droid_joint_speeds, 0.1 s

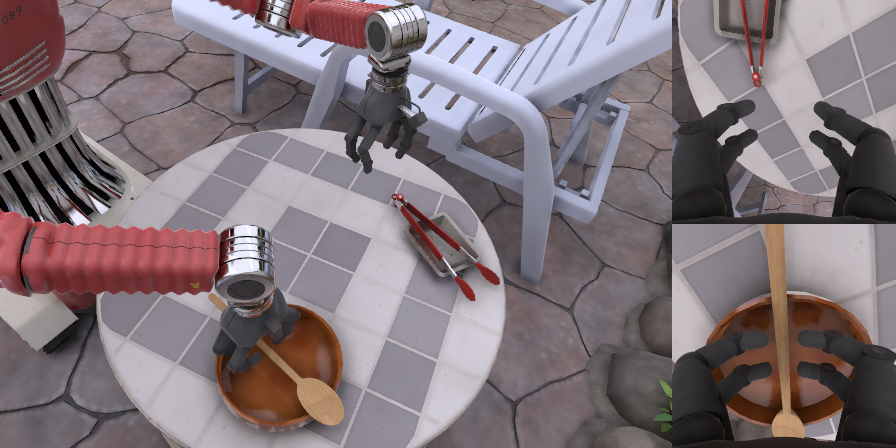R joints 109 2 -91 45 82 -78 -38, 754 -17 398, 1 2 -100, 13 99 2, 26, tips 18 -21 130, 18 21 130, -18 21 130, -18 -21 131. L joints 90 43 -40 81 61 -106 94, 715 369 516, 7 -3 -100, -32 -95 0, 61, tips 18 39 147, 18 -38 147, -18 -38 147, -18 38 147. Torso joints 22. Camera 985 -224 1092, -31 55 -78, 81 58 8

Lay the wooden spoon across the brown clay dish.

[0.04, 0.04, 0.02, 0.08, 0.00, -0.04, 0.04, 0.79, 0.000, 0.000, 0.000, 0.000, 0.000, 0.000, 0.000, 0.000, 0.000, 0.000, 0.000, 0.000, 0.00, 0.00, 0.00, 0.00, 0.00, 0.00, 0.00, 0.52, 0.000, 0.000, 0.000, 0.000, 0.000, 0.000, 0.000, 0.000, 0.000, 0.000, 0.000, 0.000, 0.000]
